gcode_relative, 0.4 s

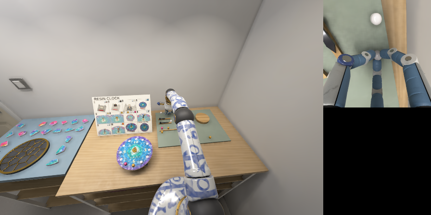R 756 7 29, 22 0 -98, 70 -69 16, 10, tips 0 -12 146, 13 7 146, -11 6 146. Base. Camera 25 142 705, 77 -8 -64, -10 -99 0

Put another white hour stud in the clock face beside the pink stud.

G91 G1 X0.1 Y0.0 Z6.8 A0.0 B0.0 C0.0 S0.0
M100 (thumb) 0.0 -2.6 1.5
M100 (index) 3.6 2.5 2.5
M100 (middle) -2.9 2.2 1.7
